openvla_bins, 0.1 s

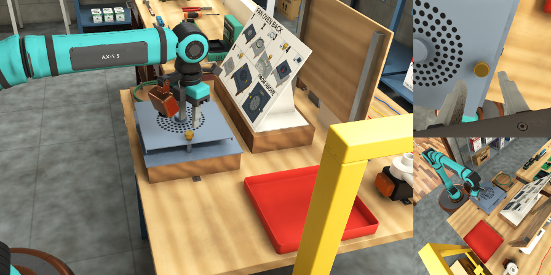R -49 -51 1110, -3 81 59, 70 44 -57, 44. Camera 1649, 3 -81 -59

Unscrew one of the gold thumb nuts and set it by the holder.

128 133 131 128 128 128 102
